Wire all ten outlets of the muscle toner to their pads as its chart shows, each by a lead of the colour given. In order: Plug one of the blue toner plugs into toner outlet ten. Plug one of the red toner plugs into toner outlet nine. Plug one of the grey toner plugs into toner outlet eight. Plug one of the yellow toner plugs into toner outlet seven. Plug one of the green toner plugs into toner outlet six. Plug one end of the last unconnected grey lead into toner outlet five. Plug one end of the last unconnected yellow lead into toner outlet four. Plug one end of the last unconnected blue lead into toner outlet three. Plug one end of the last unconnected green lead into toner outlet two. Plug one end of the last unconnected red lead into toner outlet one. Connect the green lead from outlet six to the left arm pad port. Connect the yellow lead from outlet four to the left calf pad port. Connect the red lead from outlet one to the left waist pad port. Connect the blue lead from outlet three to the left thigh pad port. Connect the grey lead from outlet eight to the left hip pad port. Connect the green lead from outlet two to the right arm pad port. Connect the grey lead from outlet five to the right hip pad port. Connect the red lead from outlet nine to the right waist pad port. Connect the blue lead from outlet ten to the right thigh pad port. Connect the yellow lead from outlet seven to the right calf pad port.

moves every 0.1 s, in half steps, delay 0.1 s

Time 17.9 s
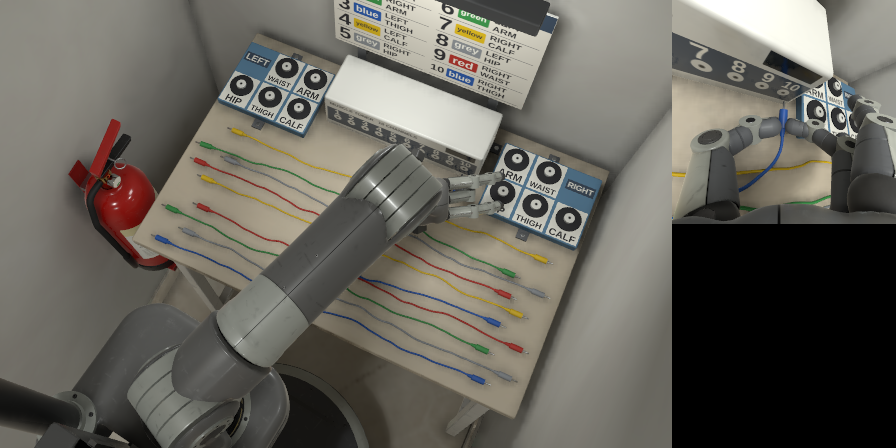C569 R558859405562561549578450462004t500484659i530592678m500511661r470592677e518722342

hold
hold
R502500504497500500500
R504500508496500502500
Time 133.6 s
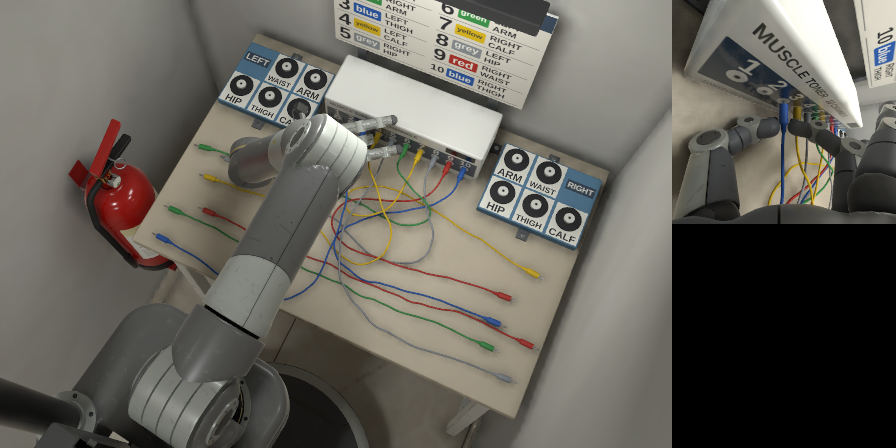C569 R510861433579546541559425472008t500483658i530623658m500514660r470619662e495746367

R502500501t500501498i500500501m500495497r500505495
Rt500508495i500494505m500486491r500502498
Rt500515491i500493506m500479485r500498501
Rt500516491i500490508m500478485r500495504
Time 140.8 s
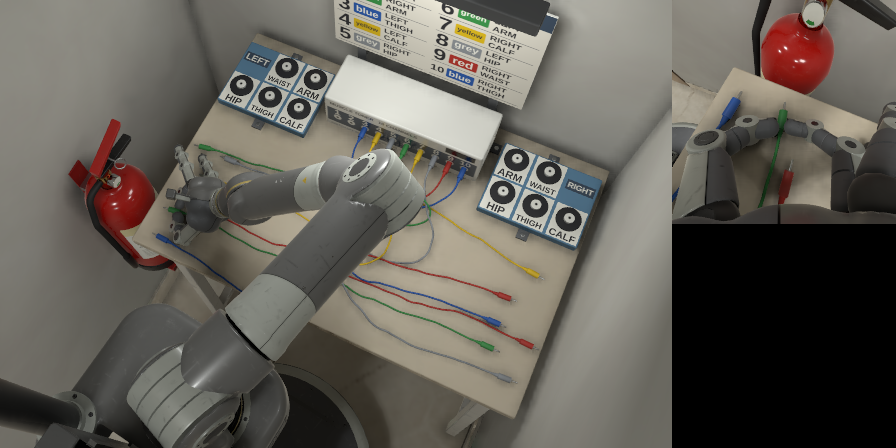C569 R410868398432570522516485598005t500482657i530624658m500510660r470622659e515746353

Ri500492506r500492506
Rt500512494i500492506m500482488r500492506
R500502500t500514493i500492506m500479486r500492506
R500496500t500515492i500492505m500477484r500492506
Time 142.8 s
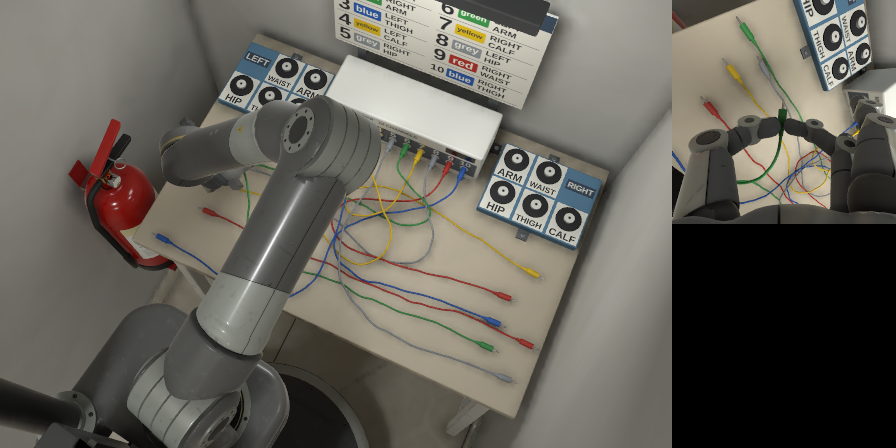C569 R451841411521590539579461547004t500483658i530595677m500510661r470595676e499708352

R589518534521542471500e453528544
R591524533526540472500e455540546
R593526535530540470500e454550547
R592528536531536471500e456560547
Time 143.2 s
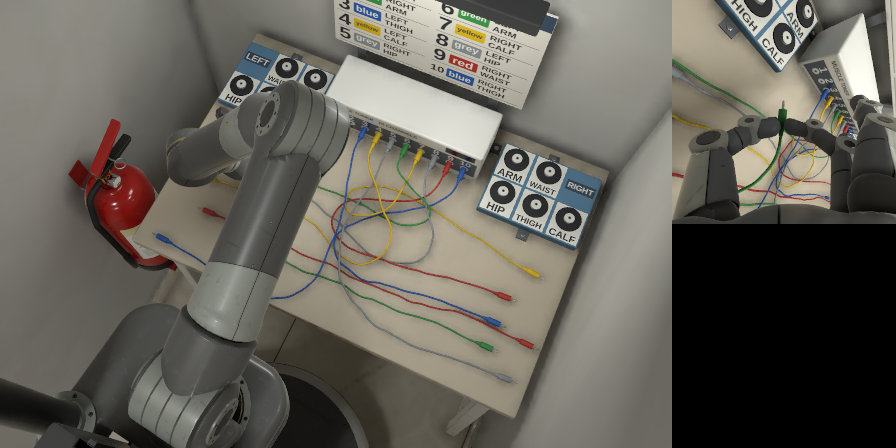C569 R471844418552575541578439513004t500483658i530595677m500510661r470595676e489712360

R591528538531532471500e462566544
R583530534530528476500
R570532531526522480500
R551534529518514484500
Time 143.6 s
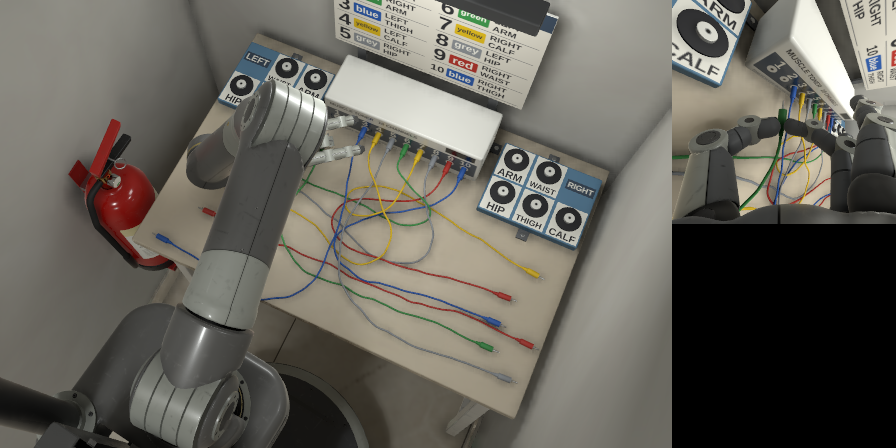C569 R491850426573554541565427480004t500483658i530595677m500510661r470595676e482726369

R535536526512508489500
R522534523
R513526519e503536505
R507516514
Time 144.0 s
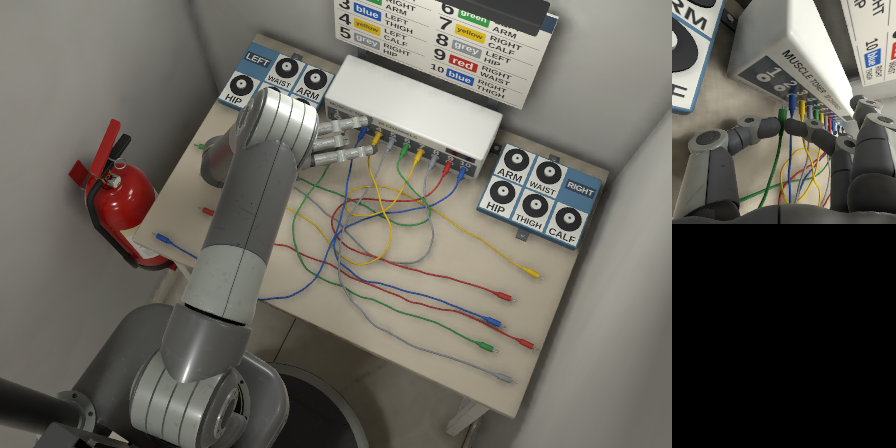C569 R498858432579546540559424472004t500483658i530595677m500510661r470595676e479739373

R504508508t500514491i500499500m500478485r500499500
R502502504t500511493i500498501m500483489r500497501
Rt500507495i500497501m500488492r500496501
Ri500499500r500499500
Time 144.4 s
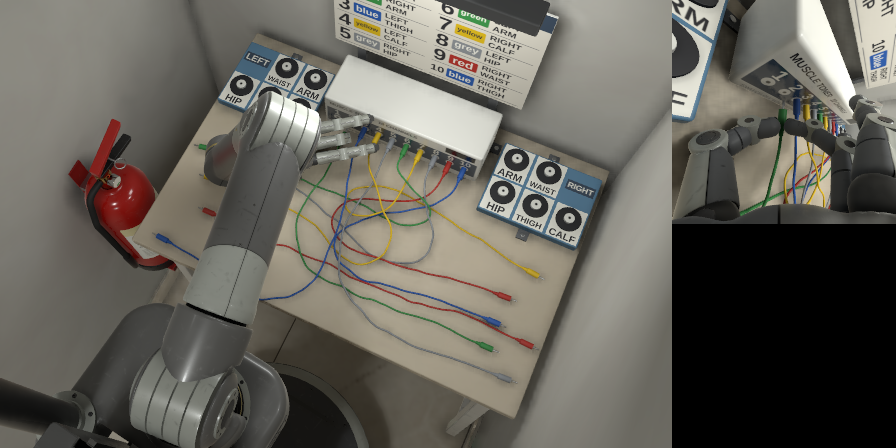C569 R498859434579547540559424472004t500483658i530593677m500510661r470593677e479740373

Rr500501500
Ri500502499m500488493
R502500504
R505498507499500502500
R507498511496500502500
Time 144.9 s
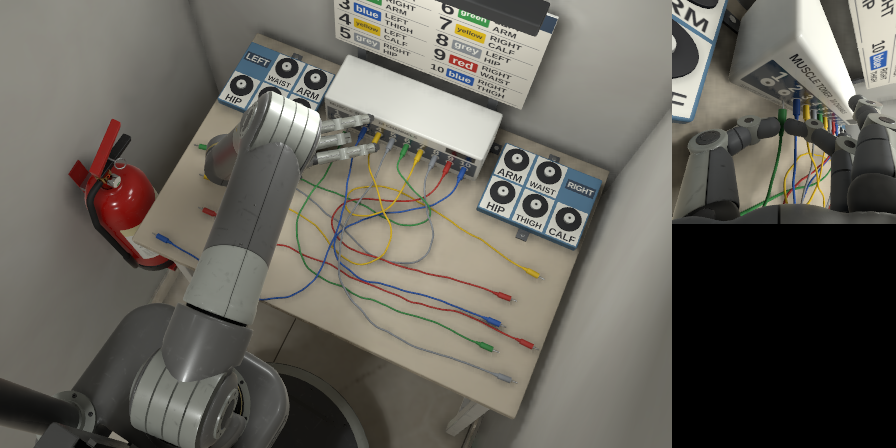C569 R499859434579547540559424472004t500483658i530593677m500510661r470594677e480740373

R507496511496500502500
R505498509
R504498508499500502500r500501499
R502500507
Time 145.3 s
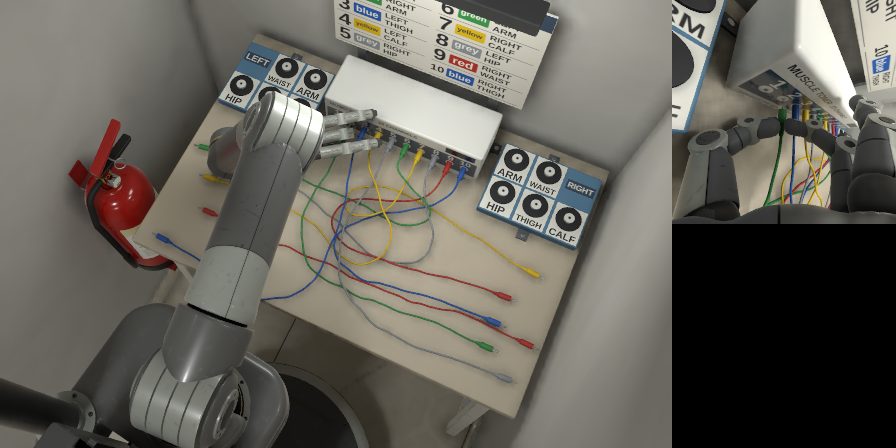C569 R500859436578548539560424474004t500483658i530594677m500510661r470593677e480740373

R503500505
R502500504
hold
Rt500508495m500487492
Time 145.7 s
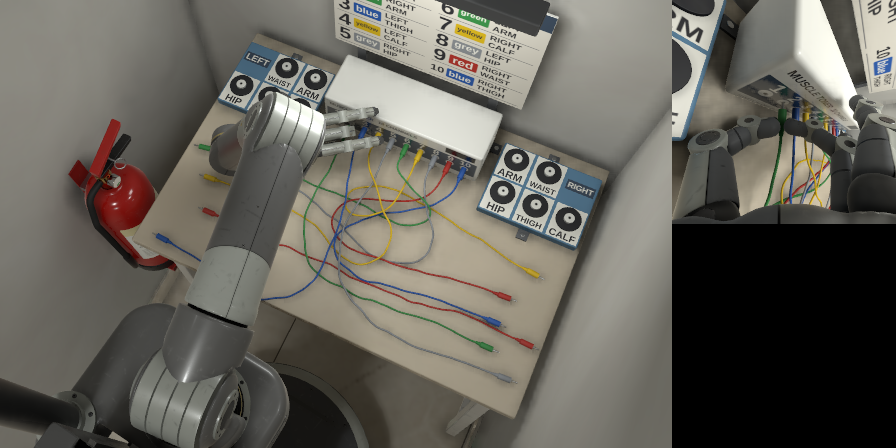C569 R500859437578549539560425474004t500483658i530594677m500510661r470594676e481740373

Rt500510494m500485490
Rt500512493i500501500m500481488
R502500504t500513492m500479486
R503500505t500515491m500477484
R504500508t500516490m500476483
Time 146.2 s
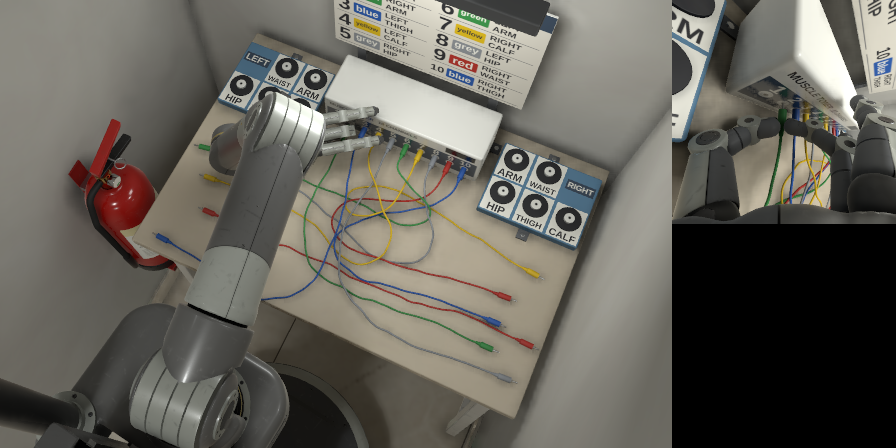C569 R501859437578549539560425474004t500483658i530595677m500510661r470594676e481740373

R505500509
R505498509
R504498508
hold
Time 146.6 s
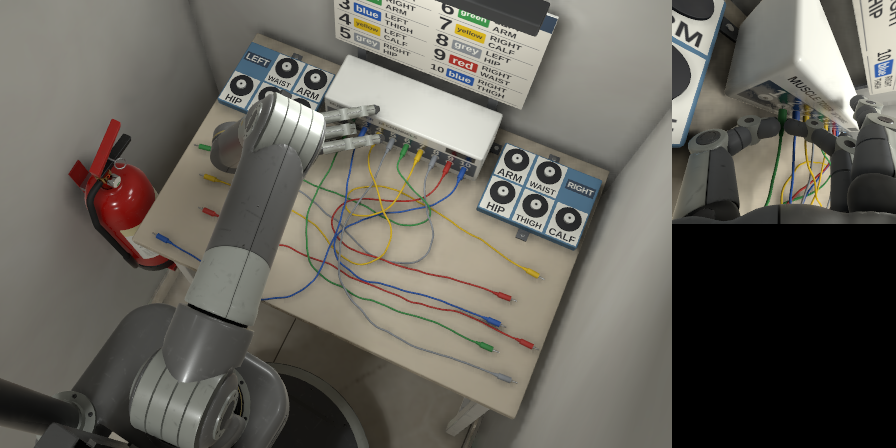C569 R501859438578549539560425474004t500483658i530595677m500510661r470594676e481740373

hold
R503500503t500512493m500481488
R500500500t500504498m500493497
R500500500t500499500m500501500
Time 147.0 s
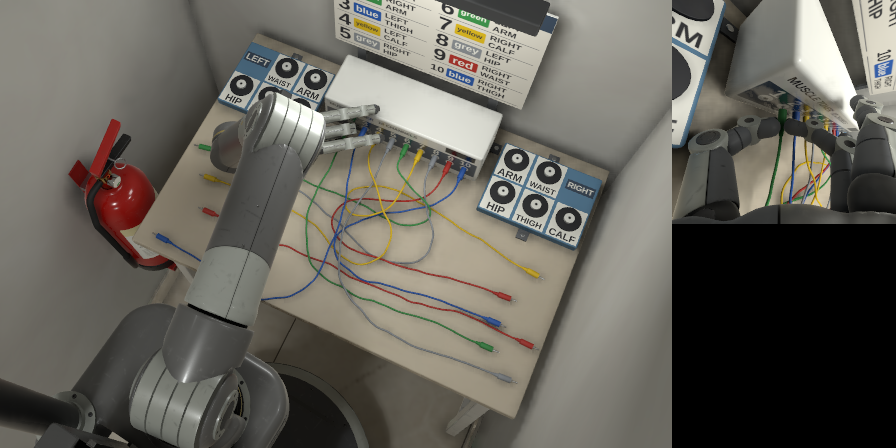C569 R501859438578549539560425474004t500483658i530595677m500510661r470594676e481740373

Rt500498500m500502500
Rt500496500m500504500
R501500498t500495500m500505500
R504504495501500498500i500515492m500507500r500514493
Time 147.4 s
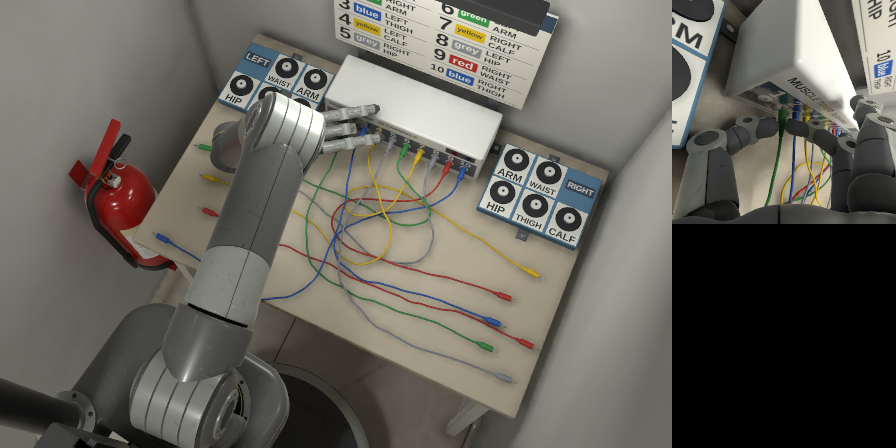C569 R501859439578549539560425474009t500480658i530595677m500513661r470594676e481740373

R505506494504500498500t500499500i500520488r500517491
R504508493504498498500i500520487m500503499r500520488
R505508491504498498500t500507500i500518486m500494499r500519486
R504506495m500494500
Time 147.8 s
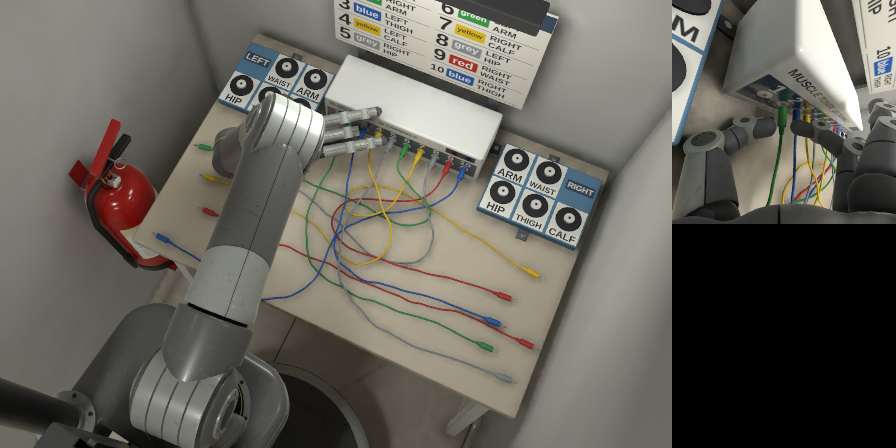C569 R502860437578547541559425472014t500480658i530617663m500517660r470617663e480742373

Rm500495500
Rt500499500i500503498m500499500
R502500501t500505497i500498502m500490494r500498502
Rt500511492i500494505m500480487r500495505
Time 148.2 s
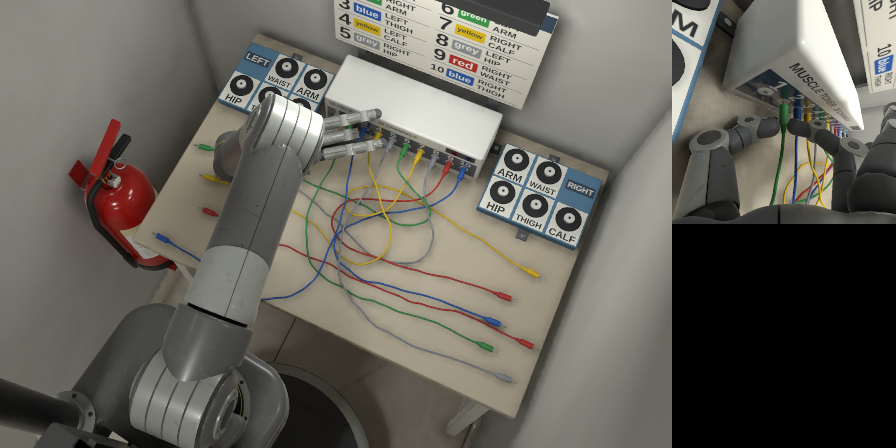C569 R502860437578546541559425472007t500483658i530625657m500513660r470624658e480742373

Rt500516489i500493506m500475482r500492506
Rt500515490i500492506m500477484r500492506
R503500505t500515491i500492506m500476484r500492506
R505498512i500492506r500492505e506508499
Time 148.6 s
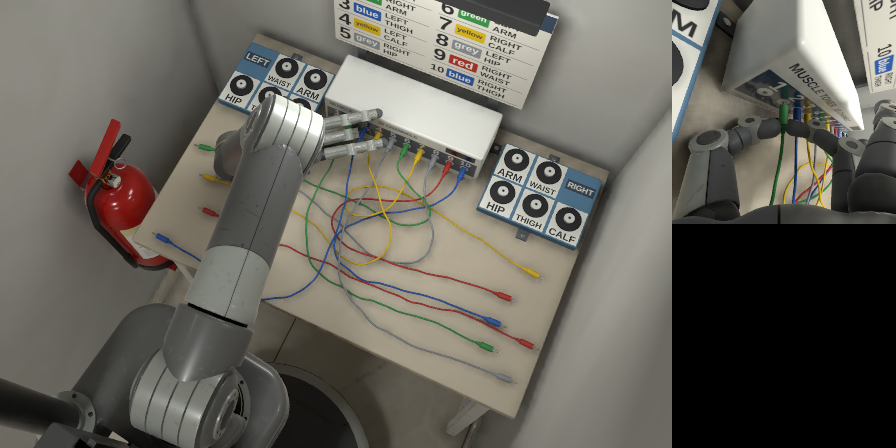C569 R502861437578547541559425472004t500484657i530615665m500512659r470614665e480742373

R506498518i500492505r500492505
R509498520i500492505r500492505
R511496524501500498500i500492505r500492505
R511498522i500492505r500492505
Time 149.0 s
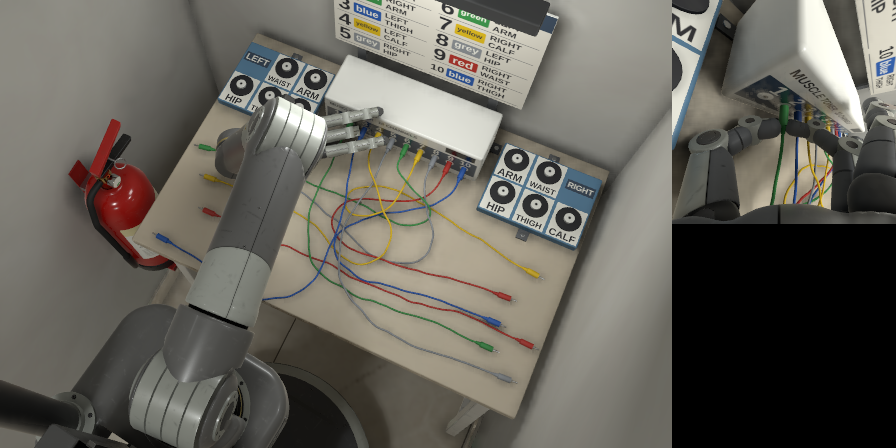C569 R503861439578547541559425472004t500485656i530606670m500512659r470606671e481743373

R509496520i500492504r500492504
hold
Ri500495502r500496502
hold
hold
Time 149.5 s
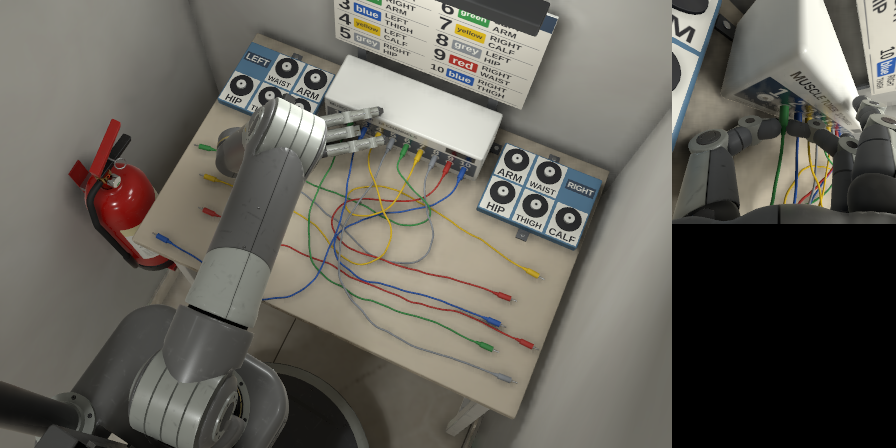C569 R503861439578547541560425472004t500485656i530596676m500512659r470596676e481743373

R504496511t500508496m500486493
R502496504t500500501i500501500m500499500r500501499
R500496503t500499500m500501500
Rt500497500m500502500
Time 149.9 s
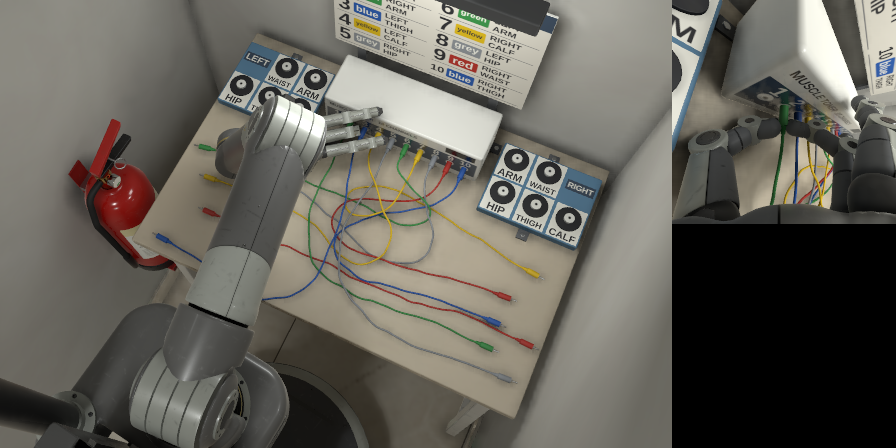C569 R503861439578546541559425472006t500484657i530596676m500513659r470596676e481743373

Rt500496500m500503500
hold
Rt500498499
R501500498
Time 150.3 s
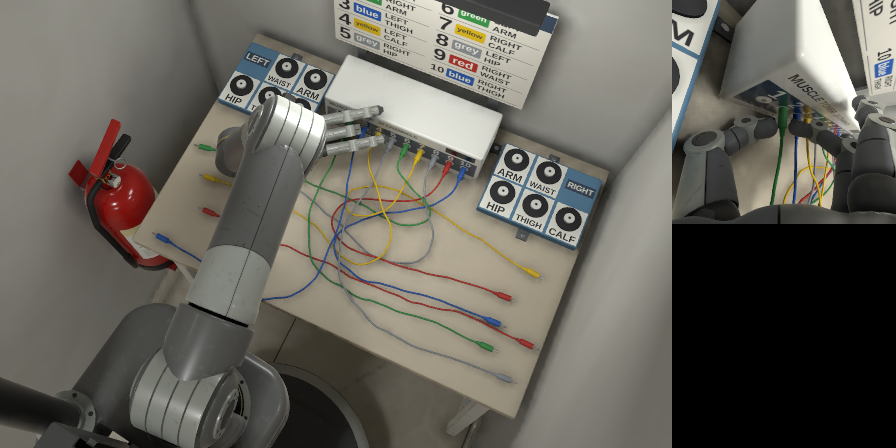C569 R503860439579546541559424472014t500479656i530597676m500516659r470597675e481743373

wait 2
R496498499t500501500m500499500
R491494498
R487486494502500501500t500502500i500507496m500501500r500507497
R489478488502502501500t500501501i500516491r500515492
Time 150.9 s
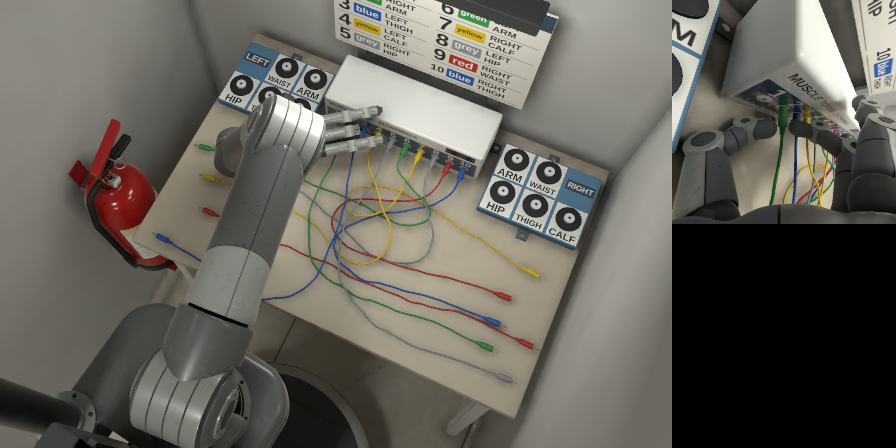C569 R502860439579546541559425472013t500480656i530597676m500516659r470597675e480742373

R499468476503508505500t500500502i500516490r500516490
R513462465505512509500i500516489m500501501r500516489e525454482
R533464447509518515500i500512491r500513490e543452473
R549472434510524519500i500510492r500510492e548448467
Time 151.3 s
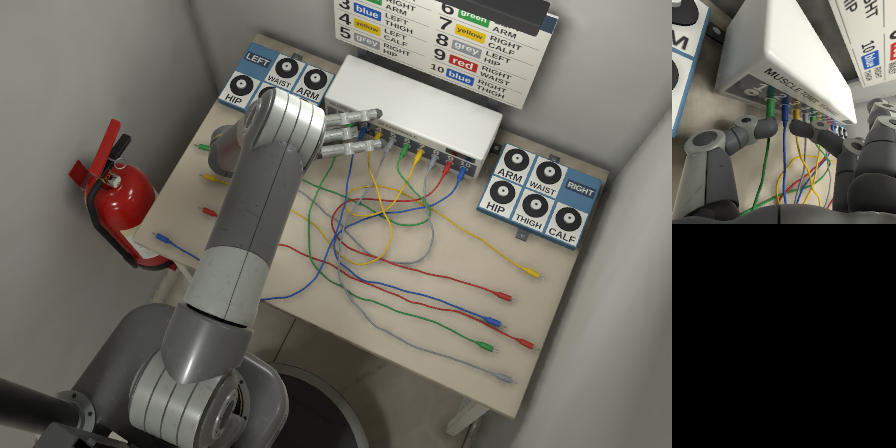C569 R502853434579548539561428467014t500480657i530614665m500517660r470614666e483734371

R561484426512530520500m500501500r500506495e550454464
R564498418514532521500i500503497e556466460
R567506415513534519500e557474459
R567508415512534517500i500501499r500501499e553478458
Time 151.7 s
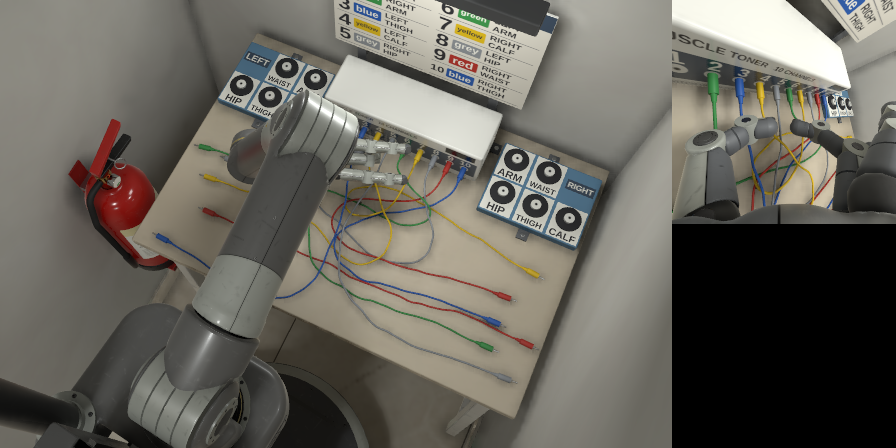C569 R514850417577557528562442447015t500480658i530623658m500518660r470624658e494724363

R566508417513536516500e551480457
R566506417513536516500e551480454
R565508414511536514500e549484452
R565506414511538512500e544484453
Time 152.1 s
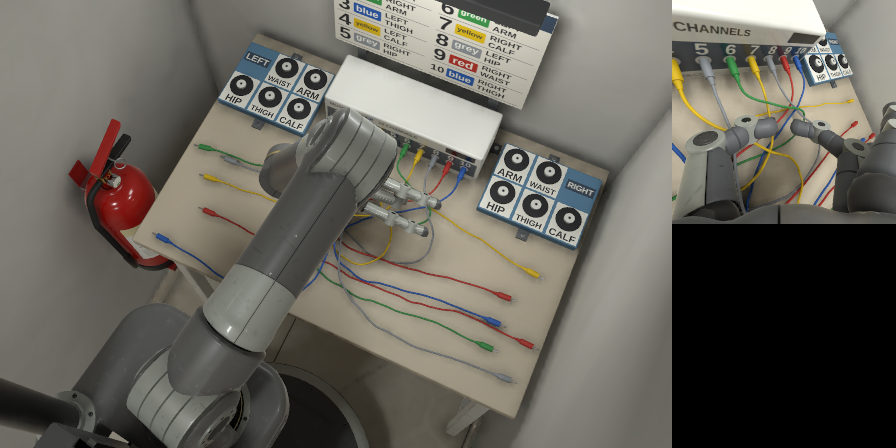C569 R529852398575565514551456426015t500480658i530624657m500518660r470624657e506719353

R565506414511538509500e541486453
R562506414509538508500e539488452
R565504414511540506500e536490452
R565502414510540503500e534490453
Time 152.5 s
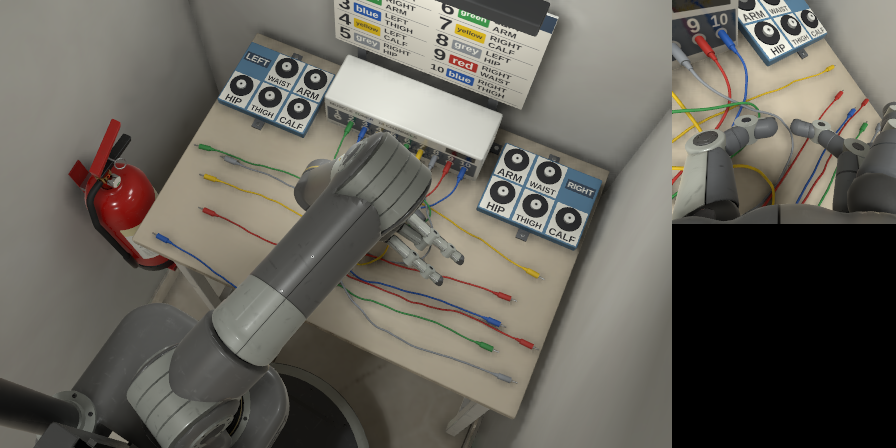C569 R543853379571570498531466411015t500480658i530624657m500518660r470624657e516716342

R562504414509538502500e531494456
R564504415509538502500e528496456
R564504415508540499500e527498457
R564504413508540496500e526502459
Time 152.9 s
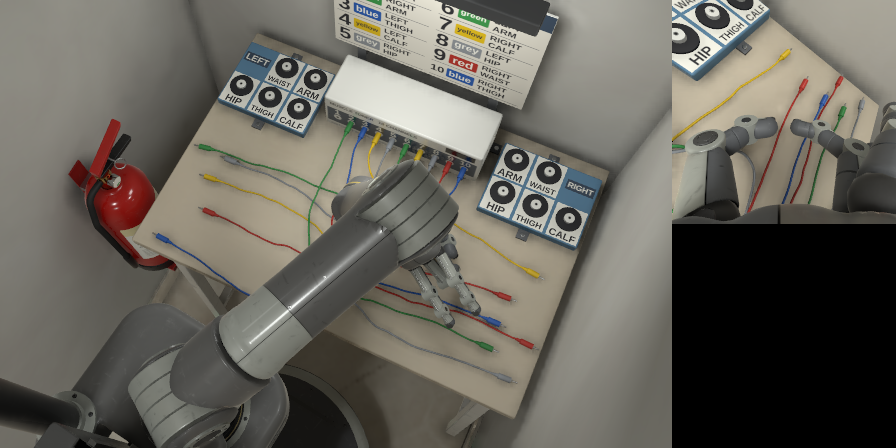C569 R557854359567572483503474403015t500480658i530624657m500518660r470624657e523714332

R564506413507540495500e525506463
R563506417505540494500e523508465
R555504426505534494500e520508470
R546504437505528494500e515508476
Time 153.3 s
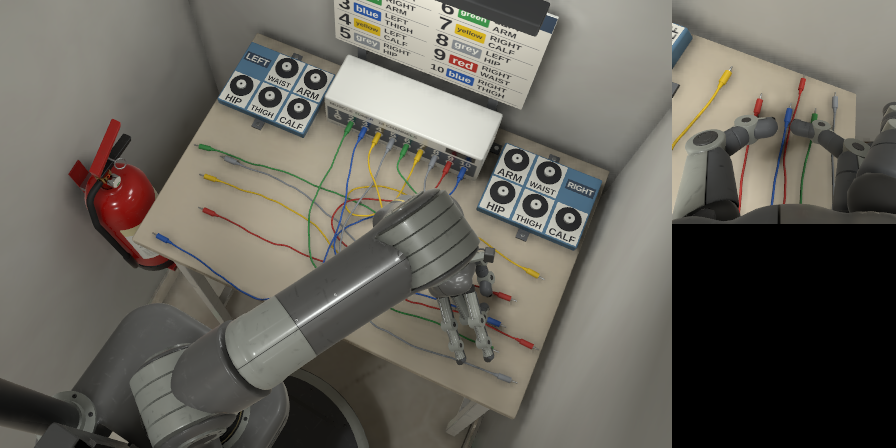C569 R571856340562571467472481406015t500480658i530624657m500518660r470624657e529716323

R532502454502520494500e511508483
R520502470501514496500
R510500488
hold
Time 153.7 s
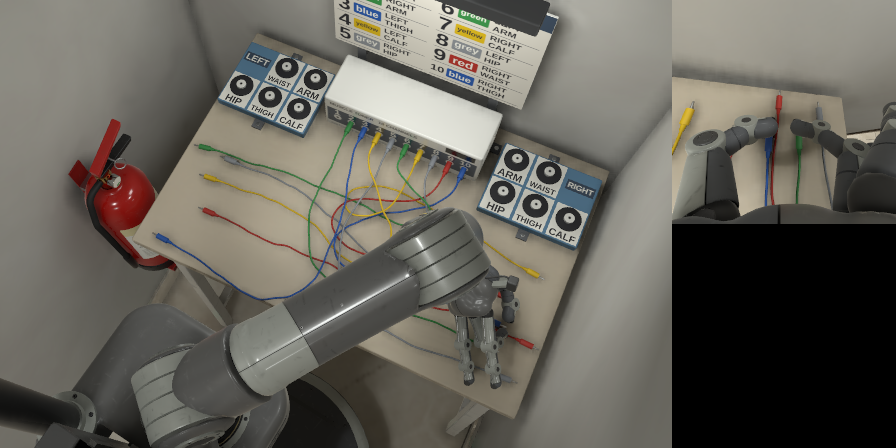C569 R579856328558570458455485412015t500480658i530624657m500518660r470624657e531717318

R500498500
hold
R501502498
R509510495
R522520489
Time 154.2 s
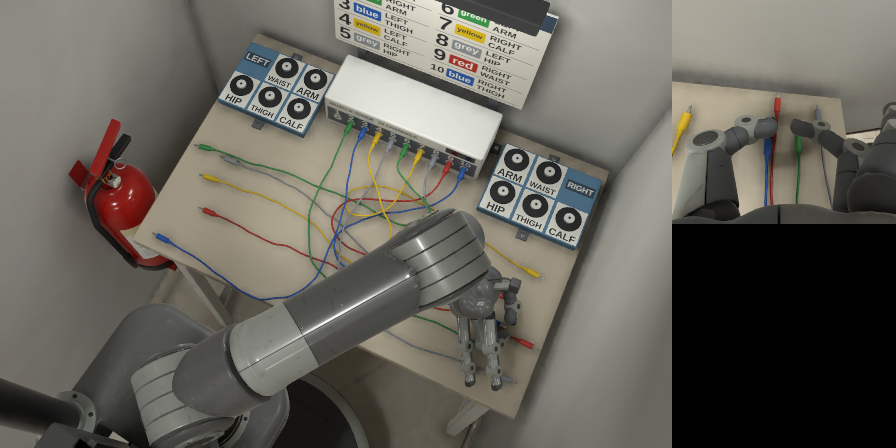C569 R580856328558570458455485412015t500480658i530624657m500518660r470624657e531717318

R534532484
R539540480
R529538487
R515530494
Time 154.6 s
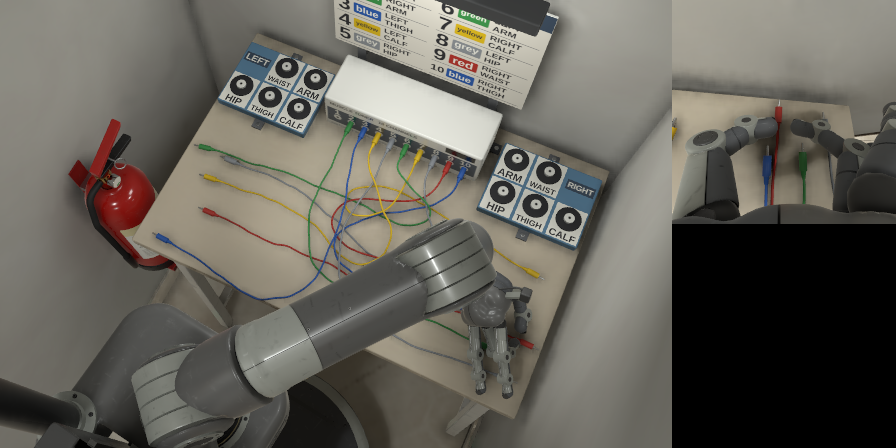C569 R587864324558570458455484412015t500480658i530624657m500518660r470624657e535725317

R505520497e508522496
R501514498t500504500m500496500e505514497
Rt500505500m500495500e503508500
R500504500m500495500
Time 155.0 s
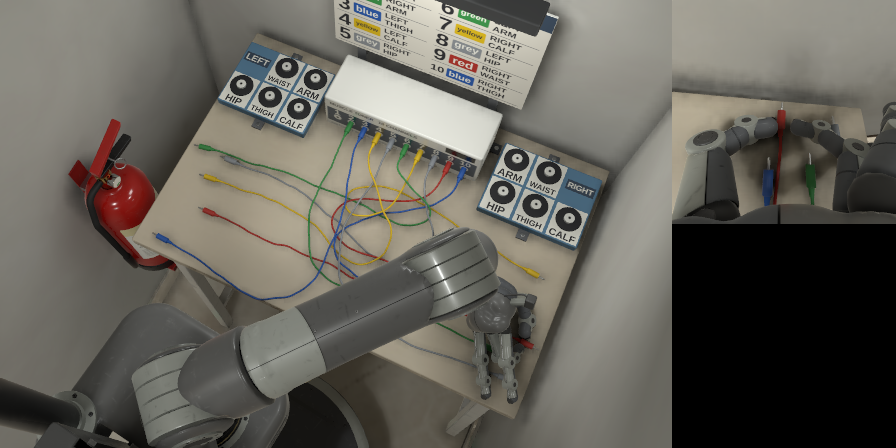C569 R588868324558570458455484412014t500481658i530624657m500517660r470625657e536729317

Rt500504500m500495500
R500500500t500503500m500495500
Rt500499500m500499500
Rt500503497i500498502m500493495r500497503
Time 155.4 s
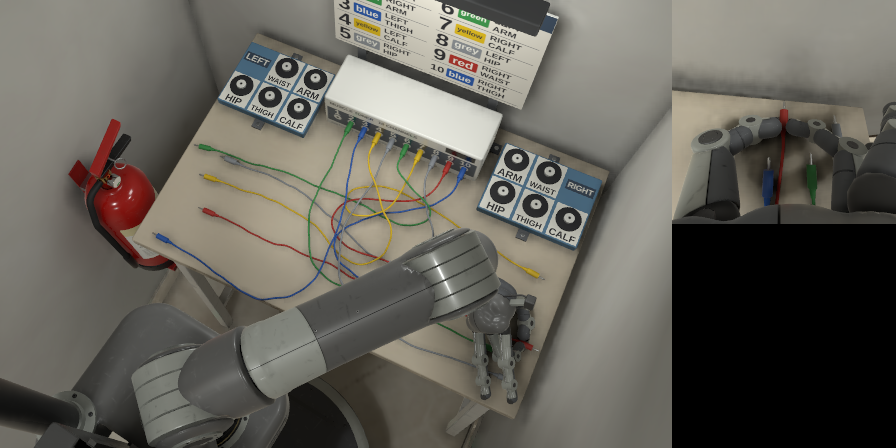C569 R588869324558570458455485412005t500485658i530624657m500513661r470625657e536729317

Rt500507495i500494505m500487491r500494505
R500500500i500493506m500487492r500493506
R500498500t500505497i500492506m500491495r500492506
R500492500t500506496i500492506m500490494r500492506
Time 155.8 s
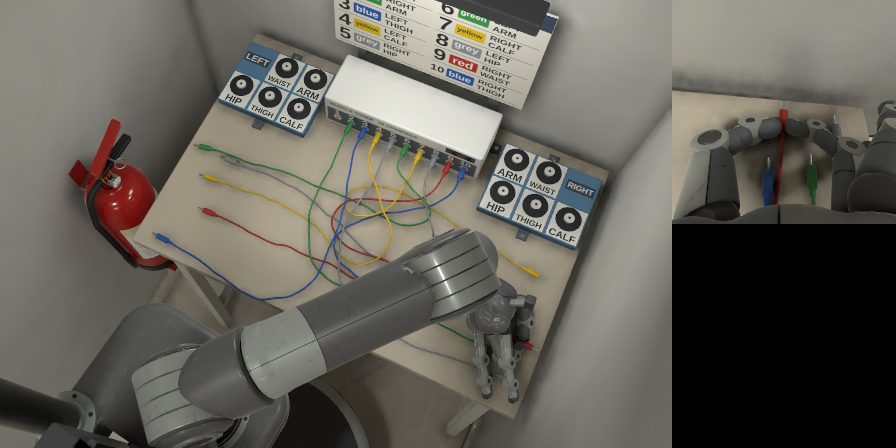C569 R588869324558570458455485412004t500484658i530620661m500512660r470620661e536729317

R499480502i500492506r500492506
R496462505499494502500t500507496i500492505m500488494r500492505
R495444509499488504500i500492505r500492505e488446483
R490424515498480506500i500492505r500492505e483428470
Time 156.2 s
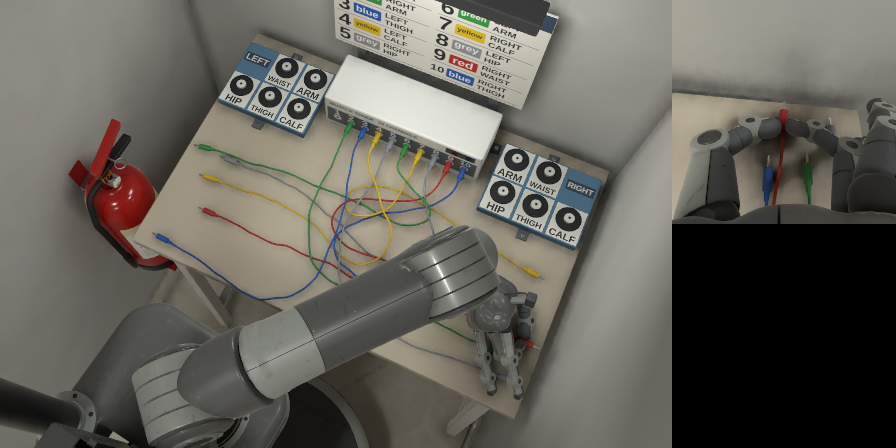C569 R588862325559570460459484410004t500484658i530609669m500512660r470609669e534721315

R487412523496474507500t500509495i500492505m500486492r500492505
R479406532495468509500t500510494i500492504m500484490r500492504
R470408540495466509500t500512493i500494503m500482488e459412471
R462422546495464509500t500513492i500495502m500479486r500496502
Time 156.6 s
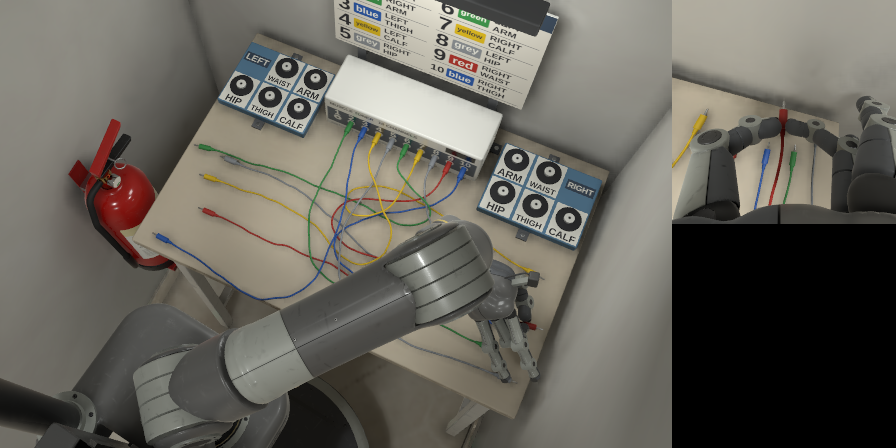C569 R585846330562573470477480405004t500484658i530600674m500512661r470600674e529706310

R457438553495462506500t500514491m500477485r500497501
R448460563495460503500t500515491m500476484
R438476573493460502500i500499501e474476513
R432490576492460501500t500515490e484490520
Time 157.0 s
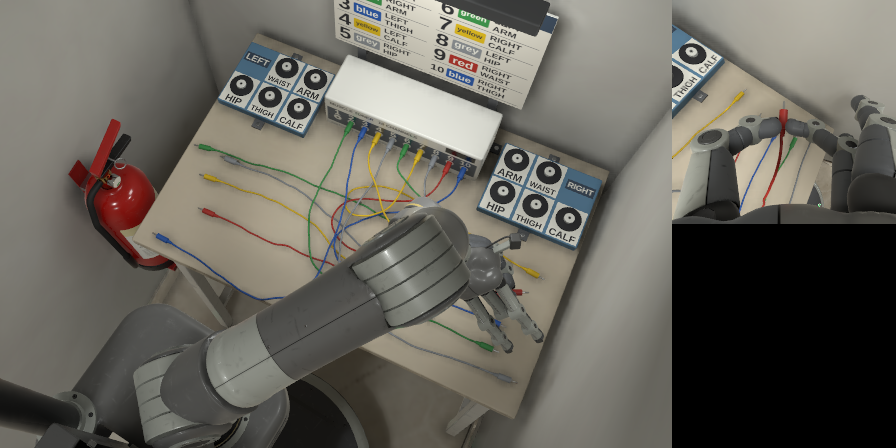C569 R575831342565575486506476403004t500485658i530595676m500512661r470595676e520692308

R430498577493460499500e486498530
R428500578494464498500e487502538
R425502579494466495500e485506544
R425502579494466495500e484510549
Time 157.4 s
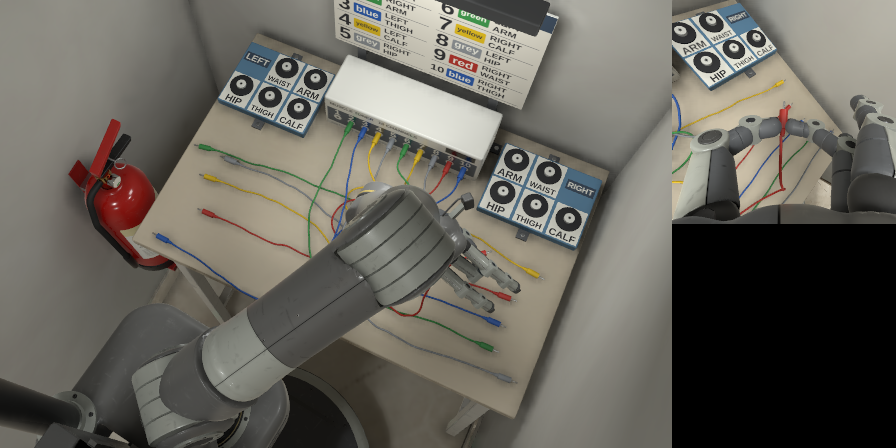C569 R560830360568574501534470411004t500485658i530595676m500512661r470595676e517691314

R425504576495468493500e484514551
R426508574495470493500e483522556
R426516574494472492500e483530561
R426522574495474491500e481538567
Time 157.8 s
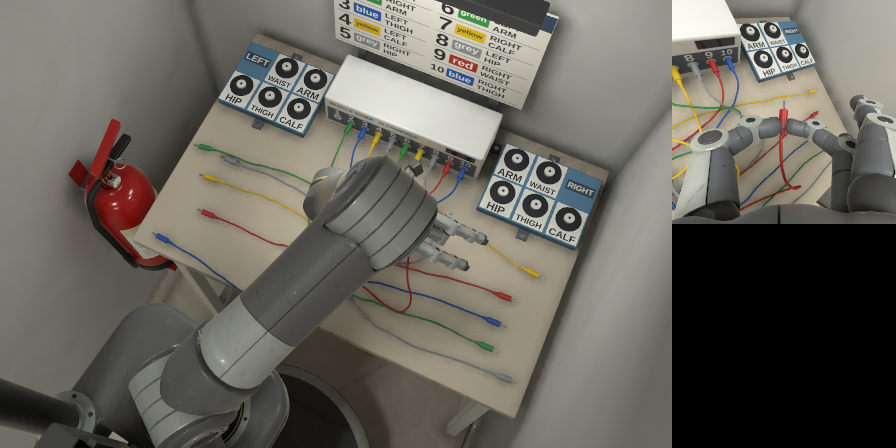C569 R543831377569571515553464424004t500485658i530595677m500512661r470595676e513694325

R426526574495476491500e479542570
R426530574495476491500e476546571
R426530571495476491500e469548570
R426530571496478489500e463548568
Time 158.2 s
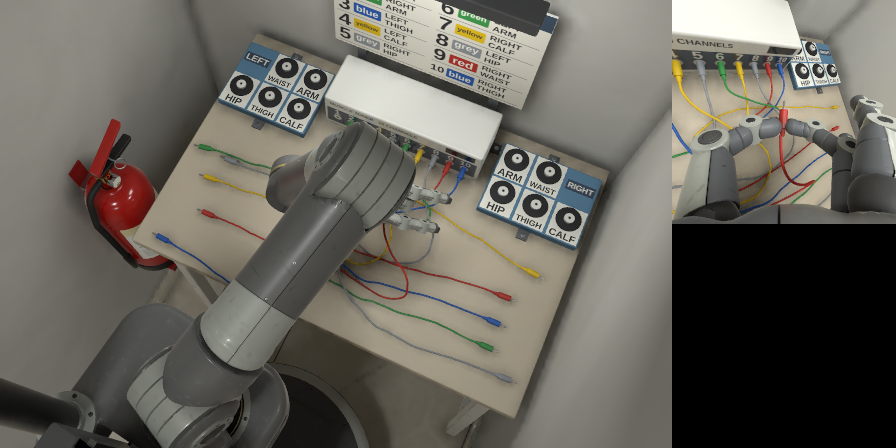C569 R527837394570566525564456437004t500485658i530595677m500512661r470595676e508703341

R426528571496478489500e460550565
R426528571496478489500e455548561
R425526573496480489500e450548558
R423526572495480488500e449550553
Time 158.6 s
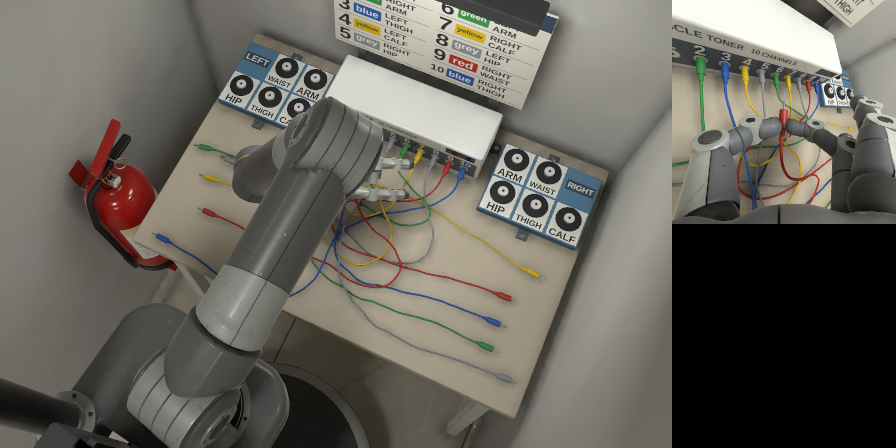C569 R508844412571561535570447452004t500485658i530595677m500512661r470595676e496717359

R426526571495480488500e447550549
R437528565496484489500e453548542
R449530556499488492500e459548534
R468534546499490494500
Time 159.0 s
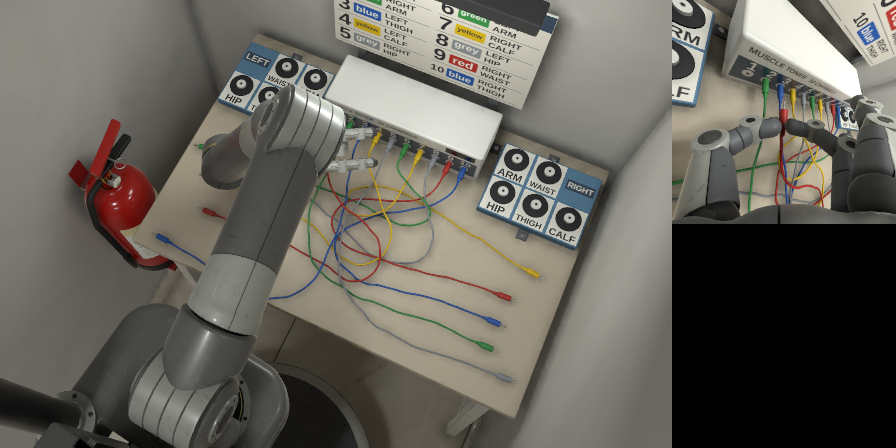C569 R494849426571557541570440462004t500485658i530595677m500512661r470595676e487726367

R485536537500492497500
R500532528500496500500
R506526521
R508514512
